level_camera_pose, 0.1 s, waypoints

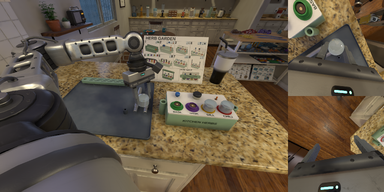R 466 100 -79, 0 100 0, -69 0 72, 110. L -5 301 344, 13 97 -18, -78 -1 -62, 45. Base. Head 46 40. Camera 440, 0 64 77, 100 0 0
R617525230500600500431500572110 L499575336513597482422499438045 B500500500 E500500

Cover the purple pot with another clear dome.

L524572337513598484422500438036 E499499
